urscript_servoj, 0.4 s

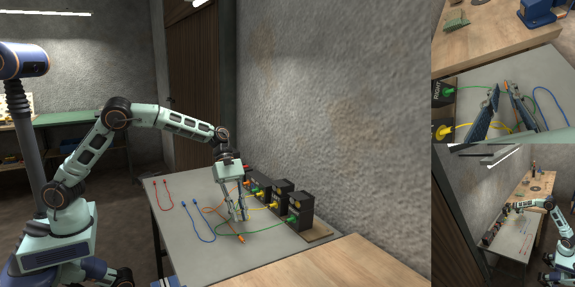R joints 28 36 22 81 -57 70 105, 571 -309 77, -2 -64 -77, -100 3 0, 22. Torso joints 206. Base. Camera 250 -970 559, 33 89 -30, 93 -36 -3
servoj([0.4818, 0.6240, 0.3806, 1.4148, -0.9918, 1.2277, 1.8260])
rq_move(215)
set_torso([0.206])
set_base([0.000, 0.000, 0.0000])

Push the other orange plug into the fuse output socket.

servoj([0.5121, 0.6341, 0.3513, 1.4800, -1.0371, 1.1188, 1.8357])
